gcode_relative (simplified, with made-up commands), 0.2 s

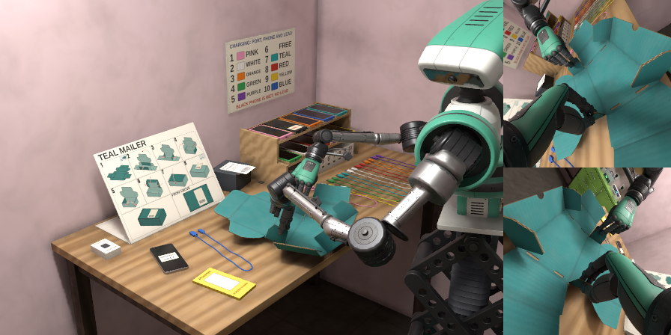R 526 -68 60, 23 2 -97, -2 100 2, 0, tips 15 39 123, 23 50 124, 5 51 126, -10 41 57, -22 41 52. L 514 148 60, 22 2 -97, -11 99 0, 0, tips 16 -37 124, 27 -48 125, 8 -50 125, -10 -41 56, -22 -41 51. Base. Camera -96 1638 921, 40 -84 -38, -91 -42 -2

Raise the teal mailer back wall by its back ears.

T1 G91 G1 X-5.1 Y-1.0 Z-0.7 A0.3 B-5.3 C0.2 S0.4
T1 M100 (ring) -0.4 0.8 -1.0
T2 G91 G1 X-4.2 Y0.1 Z-0.5 A0.3 B-5.1 C-0.1 S0.0
T2 M100 (ring) -0.2 -1.2 -1.0
T2 M100 (little) -0.4 -0.9 -1.2
